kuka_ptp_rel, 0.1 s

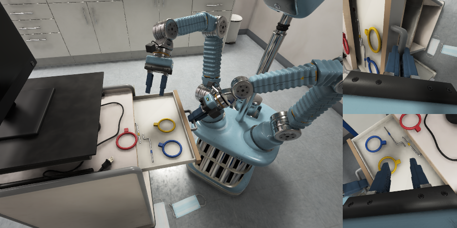R joints 21 -23 12 103 10 58 142, 422 -298 854, 65 23 -72, 34 -94 0, 42. L joints -63 10 -5 119 -33 24 123, 361 -157 733, 47 -56 -68, -48 48 -73, 10. Torso joints 187. Camera 812 22 1273, -58 -36 -73, -55 84 2

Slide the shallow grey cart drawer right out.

R: PTP_REL {A1 0.26, A2 3.61, A3 1.80, A4 -2.11, A5 -1.16, A6 -1.41, A7 1.00}
L: PTP_REL {A1 -0.67, A2 -2.83, A3 0.28, A4 2.56, A5 -0.85, A6 0.72, A7 1.34}
L: GRIP(0.0)
